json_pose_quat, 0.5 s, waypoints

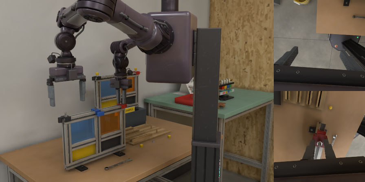R 349 -227 998, 0 0 -100, -98 20 0, 23. L 363 305 1116, 0 0 -100, -50 -87 0, 110. Base. Camera -164 1223 1344, 28 -94 -19, -96 -28 -1
{"right": {"position": [0.349, -0.227, 0.998], "rotation": [0.000, 0.633, -0.774, -0.002], "gripper": 0.023}, "left": {"position": [0.363, 0.305, 1.116], "rotation": [0.000, -0.966, 0.260, 0.002], "gripper": 0.110}, "base": [0.000, 0.000, 0.000]}

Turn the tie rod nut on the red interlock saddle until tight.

{"right": {"position": [0.350, -0.227, 0.997], "rotation": [-0.001, 0.952, -0.305, -0.005]}}
